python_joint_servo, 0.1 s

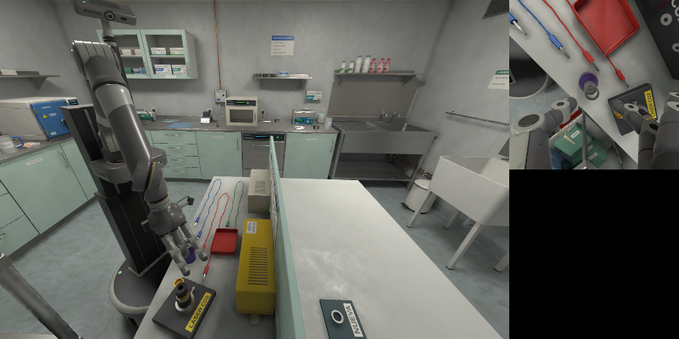R joints 20 34 1 109 0 35 -20, 591 -159 978, 15 4 -99, 96 -26 13, 60, tips 0 -43 176, 30 123 158, 0 40 178, -30 124 157. Torso joints 856. Base. Camera 1028 -416 1506, -42 78 -46, 88 48 1
arm.servo_j([0.342, 0.595, 0.012, 1.897, -0.009, 0.611, -0.350])
arm.gripper.move(0.060)
arm.move_thumb(0.000, -0.043, 0.176)
arm.move_index(0.030, 0.123, 0.158)
arm.move_middle(0.000, 0.040, 0.178)
arm.move_ring(-0.030, 0.124, 0.157)
torso.move(0.856)
base.move(0.000, 0.000, 0.000)

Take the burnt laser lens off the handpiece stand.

arm.servo_j([0.527, 0.553, 0.133, 1.977, 0.204, 0.437, -0.387])
arm.gripper.move(0.050)
arm.move_thumb(0.000, -0.038, 0.176)
arm.move_index(0.030, 0.125, 0.157)
arm.move_middle(0.000, 0.035, 0.178)
arm.move_ring(-0.030, 0.124, 0.158)
